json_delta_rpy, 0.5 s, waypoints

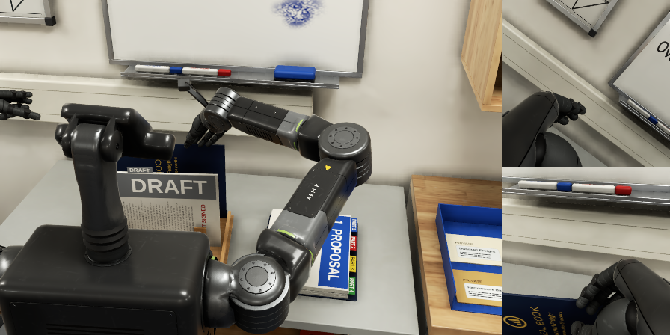R 603 -10 1139, 12 57 -81, 98 -18 3, 15, tips 15 32 125, 21 61 126, 4 62 125, -13 62 122, -27 64 109. L 527 341 1251, 50 -81 -30, -85 -52 -1, 96, tips 15 12 123, 21 -106 124, 4 -106 125, -13 -107 122, -28 -104 102. Base. Camera -687 -277 1823, 86 8 -50, 9 -100 -1

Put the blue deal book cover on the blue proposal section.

{"right": {"position": {"x": 31.7, "y": 57.6, "z": 10.1}, "rotation": {"roll": -6.9, "pitch": -7.5, "yaw": 11.6}, "thumb": {"thumb_x": 0.0, "thumb_y": -0.3, "thumb_z": 0.0}, "index": {"index_x": 0.0, "index_y": 0.6, "index_z": 0.0}, "ring": {"ring_x": 0.0, "ring_y": 0.4, "ring_z": -0.4}, "little": {"little_x": -0.1, "little_y": 0.5, "little_z": 0.0}}, "left": {"position": {"x": 0.4, "y": -0.1, "z": -0.1}, "rotation": {"roll": 0.1, "pitch": -0.1, "yaw": 0.0}}, "base": {"forward": 0.0, "left": -0.2, "turn_left": 0.0}}
